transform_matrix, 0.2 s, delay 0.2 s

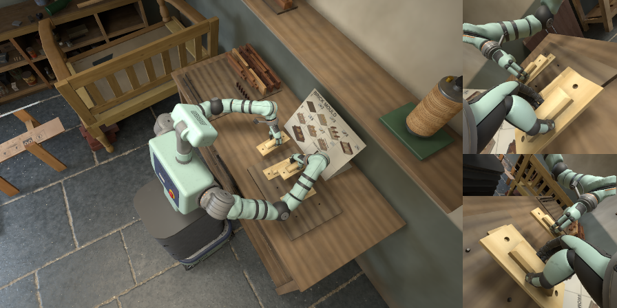R 556 -235 128, -1 0 -100, 2 100 0, 31, tips 13 18 104, 17 62 105, 4 61 105. L 557 -58 128, 0 0 -100, 2 100 0, 31, tips 13 -17 104, 18 -60 105, 4 -60 105. Base. Camera -92 -577 1388, 29 41 -87, 82 -58 0
right matrix: -1.000 0.025 -0.005 0.556 0.025 1.000 -0.002 -0.235 0.005 -0.002 -1.000 0.128; gripper: 0.031; thumb: 0.013 0.018 0.104; index: 0.017 0.062 0.105; middle: 0.004 0.061 0.105
left matrix: -1.000 0.020 -0.001 0.557 0.020 1.000 -0.001 -0.058 0.001 -0.001 -1.000 0.128; gripper: 0.031; thumb: 0.013 -0.017 0.104; index: 0.018 -0.060 0.105; middle: 0.004 -0.060 0.105
base: 0.000 0.000 0.000

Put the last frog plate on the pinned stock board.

right matrix: -1.000 0.025 -0.005 0.555 0.025 1.000 -0.003 -0.235 0.005 -0.003 -1.000 0.128; gripper: 0.017; thumb: 0.013 0.033 0.101; index: 0.017 0.057 0.104; middle: 0.004 0.051 0.102
left matrix: -1.000 0.020 -0.001 0.557 0.020 1.000 -0.002 -0.058 0.001 -0.002 -1.000 0.128; gripper: 0.016; thumb: 0.015 -0.033 0.100; index: 0.018 -0.049 0.102; middle: 0.003 -0.054 0.103
base: -0.019 -0.087 -0.072
